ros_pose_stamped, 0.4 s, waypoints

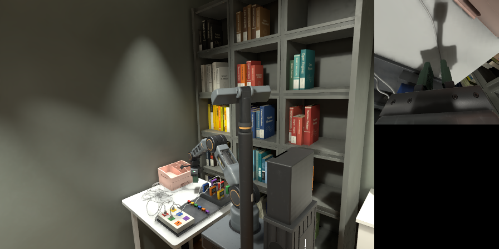R 571 -152 80, -1 1 -100, 64 -77 -1, 20. Base. Camera -495 832 762, 74 -65 -18, -67 -74 -6
pose: {position: {x: 0.5708, y: -0.1516, z: 0.0799}, orientation: {x: -0.940, y: -0.342, z: 0.003, w: 0.004}}
gripper: {position: 0.0197}
base: {forward: 0.0000, left: 0.0000, turn_left: 0.000}

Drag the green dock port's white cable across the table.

pose: {position: {x: 0.5743, y: -0.1584, z: 0.0098}, orientation: {x: -0.943, y: -0.334, z: 0.001, w: 0.001}}
base: {forward: -0.0001, left: 0.0000, turn_left: 0.000}
